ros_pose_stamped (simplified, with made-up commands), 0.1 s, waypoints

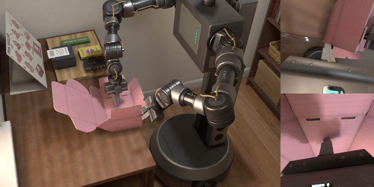R 521 49 797, 4 26 -97, -100 -8 -6, 0. L 444 243 864, 32 -38 -87, -3 -92 39, 0. Base. Camera 871 1309 2096, -26 -68 -69, -94 34 2
right_pose: {position: {x: 0.5211, y: 0.0486, z: 0.7968}, orientation: {x: -0.731, y: 0.669, z: 0.075, w: 0.108}}
right_gripper: {position: 0.0000}
left_pose: {position: {x: 0.4442, y: 0.2430, z: 0.8645}, orientation: {x: 0.966, y: 0.018, z: 0.163, w: 0.198}}
left_gripper: {position: 0.0000}
base: {forward: 0.0000, left: 0.0000, turn_left: 0.000}

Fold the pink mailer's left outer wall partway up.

right_pose: {position: {x: 0.5176, y: 0.0487, z: 0.7875}, orientation: {x: -0.733, y: 0.669, z: 0.077, w: 0.101}}
right_gripper: {position: 0.0003}
left_pose: {position: {x: 0.4269, y: 0.2627, z: 0.8371}, orientation: {x: 0.974, y: 0.011, z: 0.133, w: 0.185}}
left_gripper: {position: 0.0002}
base: {forward: 0.0006, left: 0.0000, turn_left: 0.001}
